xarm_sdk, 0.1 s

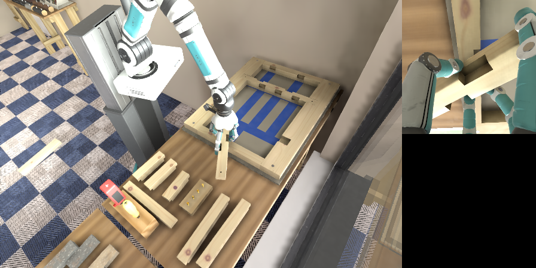R 491 -114 97, 0 0 -100, 97 25 0, 36, tips 0 -27 146, 90 -31 145, 14 21 146, -14 21 147, -90 -30 145. Base. Camera 714 -716 900, -32 55 -77, 92 37 -11
arm.set_servo_cartesian([491.4, -114.4, 96.5, -179.9, 0.0, 104.7])
arm.set_gripper_position(191)
arm.move_thumb(0.0, -26.5, 146.3)
arm.move_index(90.4, -31.1, 144.6)
arm.move_middle(14.0, 21.3, 146.0)
arm.move_ring(-14.1, 21.0, 146.5)
arm.move_little(-90.0, -30.1, 144.8)
base.move(0.0, 0.0, 0.0)

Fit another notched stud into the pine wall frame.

arm.set_servo_cartesian([495.7, -104.5, 98.6, -179.9, 0.1, 95.2])
arm.set_gripper_position(111)
arm.move_thumb(0.0, -3.9, 133.8)
arm.move_index(89.3, -29.0, 145.5)
arm.move_middle(14.0, 0.3, 137.1)
arm.move_ring(-11.6, 0.1, 136.6)
arm.move_little(-90.0, -29.2, 145.0)
